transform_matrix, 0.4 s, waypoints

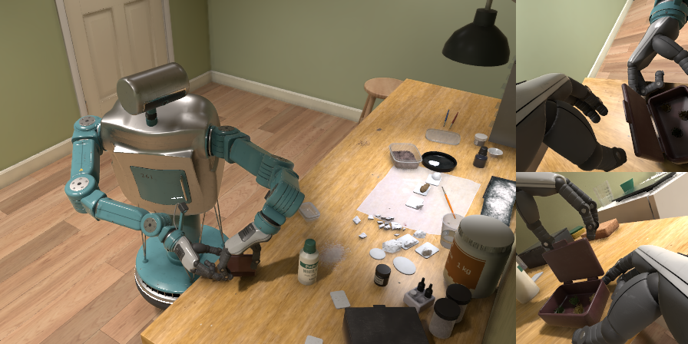R 619 317 14, -15 92 -37, 99 16 0, 48, tips 16 4 124, 15 90 125, 6 44 74. L 687 377 81, 0 0 -100, -50 87 0, 50, tips 15 -15 125, 21 -80 125, 4 -79 125. Camera 1485 517 901, -83 -10 -55, -13 99 1
right matrix: -0.057 0.987 -0.152 0.619 0.367 0.162 0.916 0.317 0.928 -0.003 -0.371 0.014; gripper: 0.048; thumb: 0.016 0.004 0.124; index: 0.015 0.090 0.125; middle: 0.006 0.044 0.074
left matrix: -0.868 -0.497 0.001 0.687 -0.497 0.868 0.002 0.377 -0.002 0.001 -1.000 0.081; gripper: 0.050; thumb: 0.015 -0.015 0.125; index: 0.021 -0.080 0.125; middle: 0.004 -0.079 0.125

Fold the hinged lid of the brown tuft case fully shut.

right matrix: -0.058 0.987 -0.150 0.619 0.367 0.161 0.916 0.317 0.928 -0.002 -0.372 0.014; gripper: 0.040; thumb: 0.016 0.009 0.124; index: 0.015 0.085 0.125
left matrix: -0.868 -0.497 0.002 0.688 -0.497 0.868 0.001 0.377 -0.002 0.000 -1.000 0.081; gripper: 0.049; thumb: 0.015 -0.014 0.125; index: 0.021 -0.080 0.126; middle: 0.004 -0.078 0.125
